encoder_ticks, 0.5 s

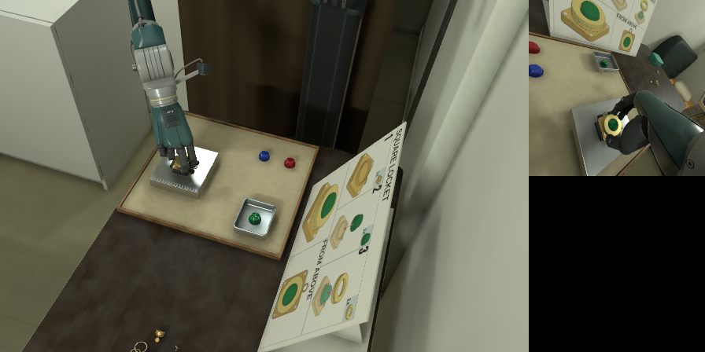R joints 57 46 -90 86 73 -29 -10, 546 -128 60, 0 -2 -100, 65 76 -2, 36, tips 14 22 124, 24 72 126, 6 72 125, -10 43 56, -22 42 51. Torso joints 772. Base. Camera 1158 337 901, -59 -25 -77, -44 90 4
2701,2577,1023,3024,2883,1713,1940,36,14,22,124,24,72,126,6,72,125,-10,43,56,-22,42,51,772,0,0,2048

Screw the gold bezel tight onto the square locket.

2523,2541,1218,3135,2310,1461,2675,21,17,32,122,23,66,125,6,68,124,-10,44,56,-22,42,52,774,0,0,2048
